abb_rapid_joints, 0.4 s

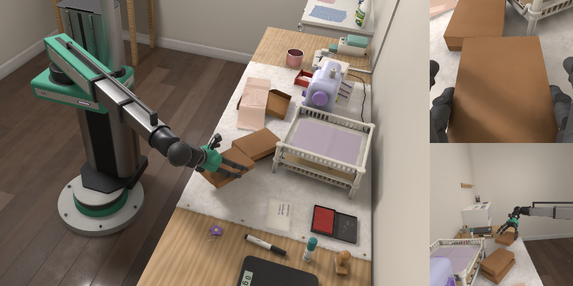R joints -58 151 151 56 -88 1, 293 779 98, -68 46 -56, 56 83 0, 126, tips 18 -74 147, 18 74 147, -18 62 150, -18 -62 150. Torso joints 657. Camera 1249 977 1007, -74 -19 -65, -30 95 5
MoveAbsJ [-58.3,151.4,151.4,55.6,-88.2,1.1], vmax, fine, tool0;
g_MoveTo 126.1;
Set_thumb [18.4,-73.9,146.6];
Set_index [18.4,73.7,146.7];
Set_middle [-18.4,61.8,150.3];
Set_ring [-18.4,-62.0,150.3];
Set_torso [657.2];

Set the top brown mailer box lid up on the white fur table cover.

MoveAbsJ [-57.3,155.6,155.6,54.9,-89.8,0.1], vmax, fine, tool0;
Set_thumb [18.4,-73.8,146.7];
Set_index [18.4,73.6,146.7];
Set_middle [-18.4,56.9,151.7];
Set_ring [-18.4,-56.7,151.8];
